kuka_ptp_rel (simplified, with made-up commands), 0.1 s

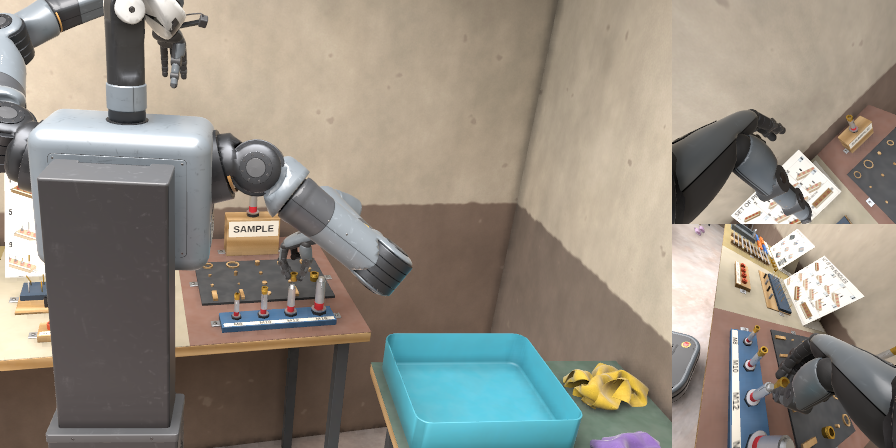R joints -19 55 4 122 80 -67 -49, 402 -331 120, 0 0 -100, 47 88 0, 11, tips 16 34 124, 25 62 125, 6 62 125, -13 42 57. L joints 108 43 -68 72 -101 87 -128, 609 -21 547, 0 0 -100, -100 0 0, 96, tips 17 13 122, 29 -106 123, 6 -107 125, -18 -107 121. Torso joints 816. Camera -1084 -203 875, 92 -13 -38, -11 -99 9

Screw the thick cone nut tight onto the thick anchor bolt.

R: PTP_REL {A1 -0.33, A2 -0.13, A3 0.14, A4 0.02, A5 0.22, A6 0.04, A7 -0.26}
R: GRIP(0.0)
